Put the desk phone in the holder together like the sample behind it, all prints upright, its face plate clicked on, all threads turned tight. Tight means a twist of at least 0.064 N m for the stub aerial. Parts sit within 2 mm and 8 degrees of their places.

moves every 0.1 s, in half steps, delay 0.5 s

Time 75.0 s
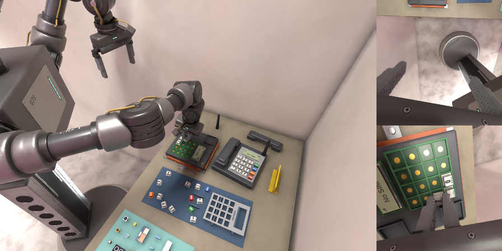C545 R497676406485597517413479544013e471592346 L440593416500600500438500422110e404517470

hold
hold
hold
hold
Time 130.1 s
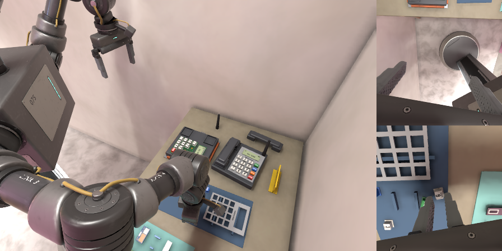C545 R503681321500600499477500403019e466583282 L440593416500600500438500422110e404517470

Re502504502
R500504500500500500492
hold
hold
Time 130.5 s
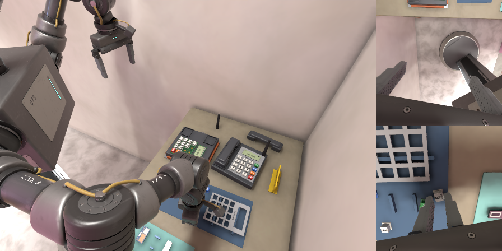C545 R503684321500600500478500403019e466584282 L440593416500600500438500422110e404517470

hold
hold
R500488500
R500474502500502500500
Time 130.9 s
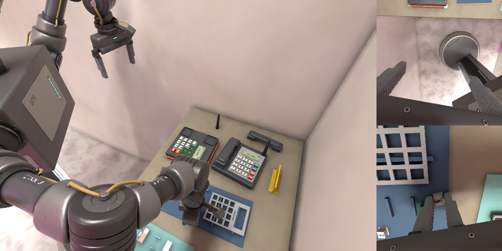C545 R503686321500600500478500403015e466586283 L440593416500600500438500422110e404517470

R499454514500512500500
R495442534498526502500
R491444570497552505500
R488458602494576507500
R488478624494592511500e533502603
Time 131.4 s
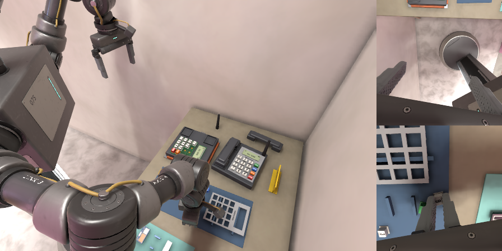C545 R503685321500600500478500403013e466585282 L440593416500600500438500422110e404517470

R486492632493596513500e530500617
R486500632495596513500e523508611
R484500632499598512500e515508601
R484500632502598511500e509514590
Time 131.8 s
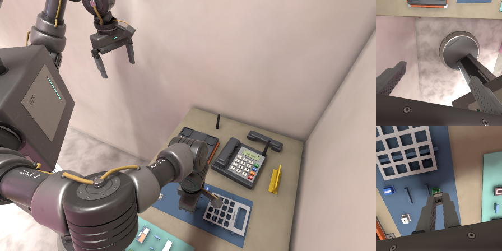C545 R502675329498600499455498411013e467580286 L440593415500600500438500422110e404517470

R485498634504598511500
R488500632506596511500
R491500625506592510500
R494502593505570507500
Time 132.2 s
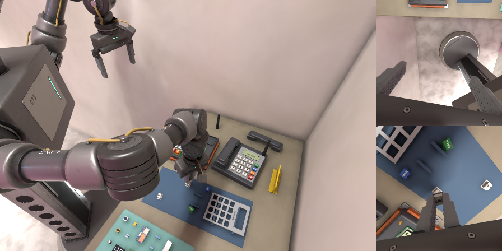C545 R499673355489599499411490455013e473581307 L440593416500600500438500422110e404517470

R495506560505544505500
R496510526503522503500
R498514508
R500510500
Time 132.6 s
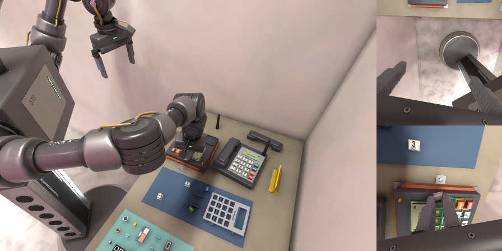C545 R496673381484598510403483518013e474585323 L440593416500600500438500422110e404517470

hold
hold
hold
hold
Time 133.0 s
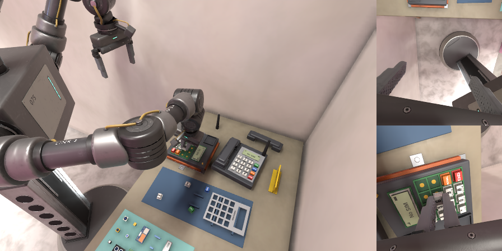C545 R496674392485597517413479544013e474591330 L440593416500600500438500422110e404517470

R500504498
R500508498
R500510498
R500508498
hold
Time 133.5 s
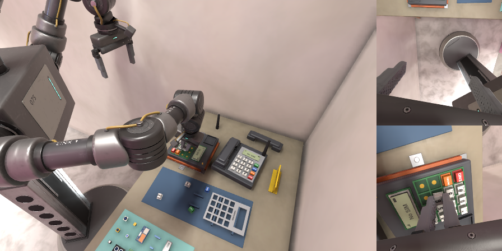C545 R496675392485597517413479544013e474592330 L440593416500600500438500422110e404517470

R500504498
R500502498
R500502498500500498506
hold
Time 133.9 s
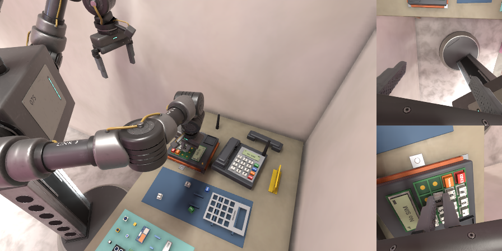C545 R496677392485597517413479544013e474593330 L440593416500600500438500422110e404517470

hold
hold
hold
hold
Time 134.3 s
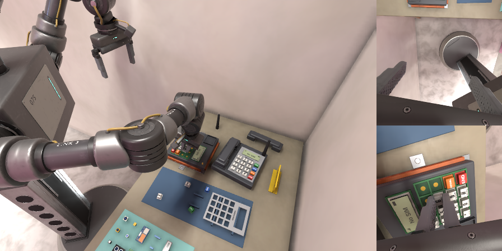C545 R496678392485597517413479544013e474593330 L440593416500600500438500422110e404517470

hold
R500492500
R498486500
R497482495
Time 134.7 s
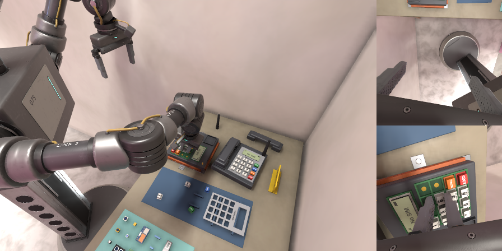C545 R496677391486597517413480544019e474593329 L440593416500600500438500422110e404517470

R493484486498500500500
R479490457495496497500
R460496422491490494500e500468424
R444500388490486490500e495460399
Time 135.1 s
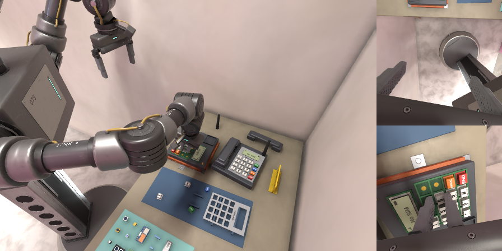C545 R496677391486597517412480544019e474593329 L440593416500600500438500422110e404517470

R436500372488486489500e490464387
R432500369488486489500e484478386
R432504369488486489500e478486393
R438516378488486489500
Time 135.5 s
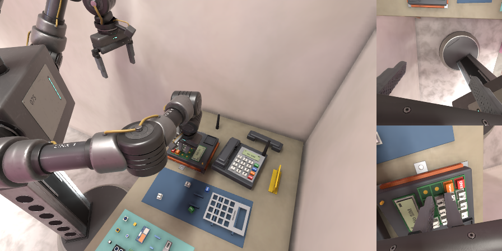C545 R493674386487598515412482543019e475591325 L440593416500600500438500422110e404517470

R446530390488486489500
R461536424491490492500
R480528461
R492516488
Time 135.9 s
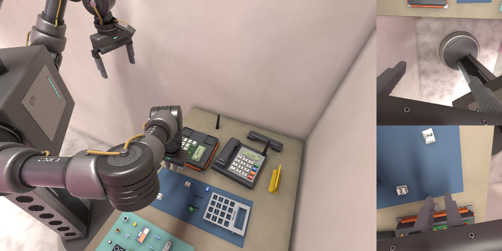C545 R481674362494600507407492535019e473585304 L440593415500600500437500422110e404518470

R498506498
hold
hold
hold
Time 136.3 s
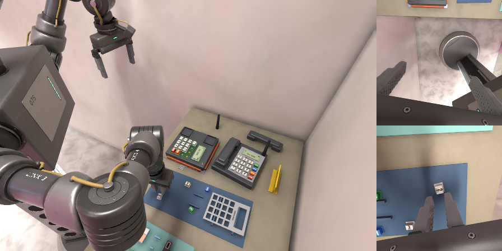C545 R472680343501600501404500528019e469586288 L440593415500600500438500422110e404518470

R502514500
R502526500
R500528500
R498520500
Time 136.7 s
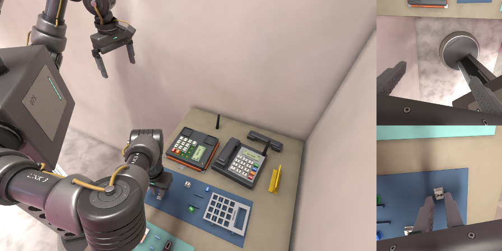C545 R471681343500600500404500528019e468588287 L440593416500600500438500422110e404518470

R500510500500498500500
R500504500500498500492
hold
hold
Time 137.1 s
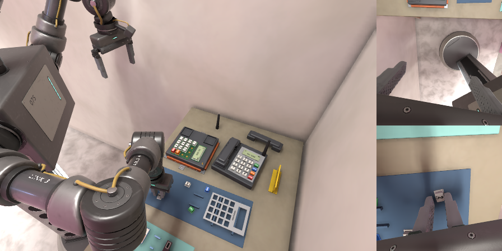C545 R471684342500600500404500528019e469589288 L440593416500600500438500422110e404518470

hold
hold
R498488500
R500474500
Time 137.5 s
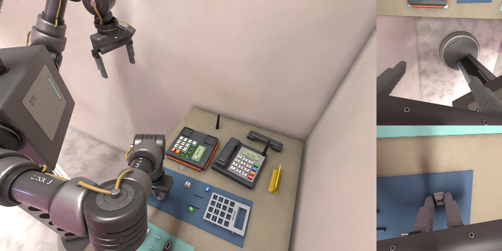C545 R471686342500600500404500527019e469591288 L440593416500600500438500422110e404517470

R505454507500488500500
R512442519498470498500e501444523
R525446538497438495500e506428546
R537458557497410493500e510438568
R545478567497392493500e512464568
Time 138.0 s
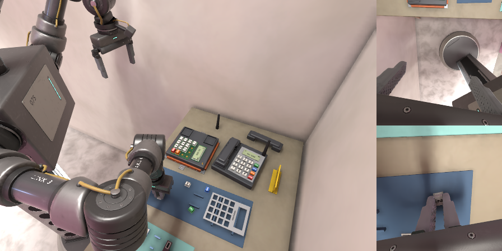C545 R471686342500600500404500527013e469591288 L440593416500600500438500422110e404518470

R548490572500386492500e511484562
R548498572502384490500e511504554
R548500572504382491500e509506545
R546500571506384491500
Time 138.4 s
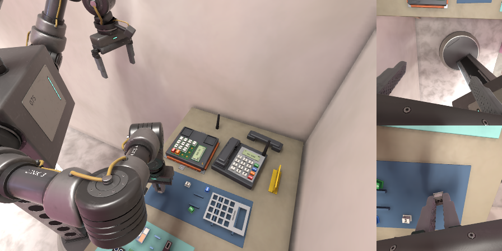C545 R474676346502600500400502508013e469581291 L440593415500600500438500422110e404517470

R544500573506384491500
R543498575508382493500
R541500574509382496500e503496552
R542500572511384498500e501494560
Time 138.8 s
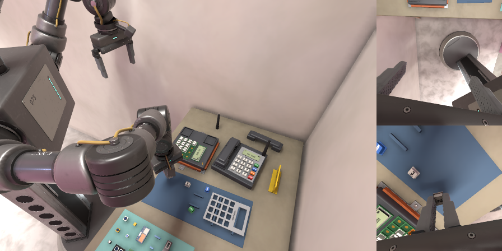C545 R483673359507600502422506438013e471577304 L440593416500600500438500422110e404517470

R540498570511384498500e500496576
R538498570510384500500e497500591
R535500565508392500500
R528502549506418501500
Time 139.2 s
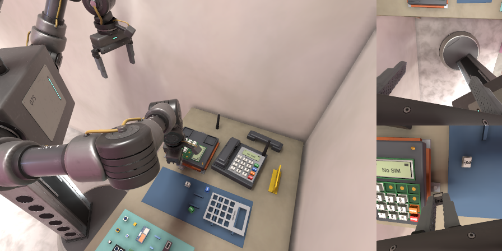C545 R491673374506599511489512401013e473578312 L440593416500600500438500422110e404517470

R518506532504446501500
R507510514504474501500
R502514502e503522505
R500510498
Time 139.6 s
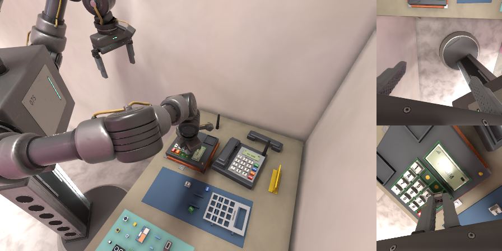C545 R498673386496598518554517418013e473577327 L440593416500600500438500422110e404517470

hold
hold
hold
hold
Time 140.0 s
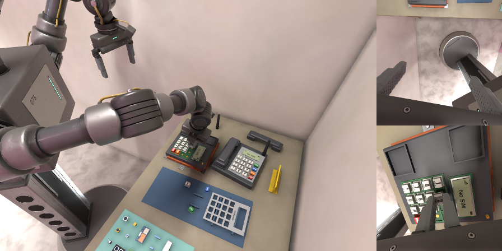C545 R503674395485597517587521456013e471579341 L440593416500600500438500422110e404517470

R500500498
hold
R500500498
hold
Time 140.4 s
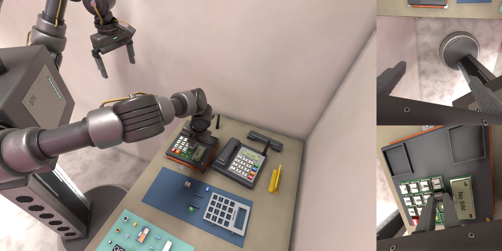C545 R503675395485597518587521456013e472581340 L440593416500600500438500422110e404517470

hold
R500504500
R500508498498500500500
R500510498
